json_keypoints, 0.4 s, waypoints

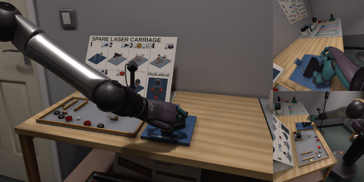R 606 -263 65, 76 14 -63, 17 -98 -1, 37, tips 15 11 112, 15 82 113, 6 44 73, -10 41 64, -21 40 58. Camera -26 -503 388, 83 46 -33, 48 -88 -2
{"arm": {"points": [514.2, -279.7, 141.3, 600.6, -235.2, 65.4, 610.5, -291.2, 65.1], "thumb": [14.7, 10.9, 112.3], "index": [15.1, 82.1, 113.3], "middle": [6.1, 43.5, 73.3], "ring": [-9.8, 40.5, 63.7], "little": [-21.2, 39.5, 58.2]}}

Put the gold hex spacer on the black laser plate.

{"arm": {"points": [525.5, -277.8, 205.2, 604.6, -238.4, 120.5, 614.6, -285.5, 121.7], "thumb": [15.7, 16.9, 106.3], "index": [16.1, 77.5, 107.3], "middle": [6.1, 43.7, 73.6], "ring": [-9.8, 40.2, 66.1], "little": [-20.7, 38.6, 58.9]}}
